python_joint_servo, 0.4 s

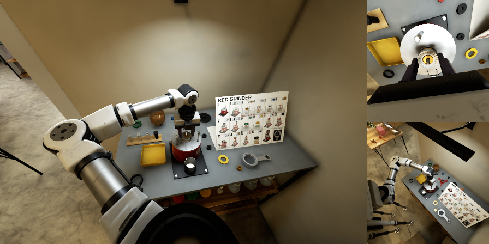R joints -62 98 86 117 81 90 110, 671 18 151, 0 0 -100, 24 -97 0, 50. Torso joints 638. Base. Head 4 44. Camera 252 5 634, 72 5 -69, 6 -100 0
arm.servo_j([-1.074, 1.706, 1.502, 2.047, 1.419, 1.570, 1.921])
arm.gripper.move(0.050)
torso.move(0.638)
base.move(0.000, 0.000, 0.000)
head.move(0.065, 0.761)

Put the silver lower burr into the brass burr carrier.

arm.gripper.move(0.063)
base.move(0.000, 0.000, 0.001)
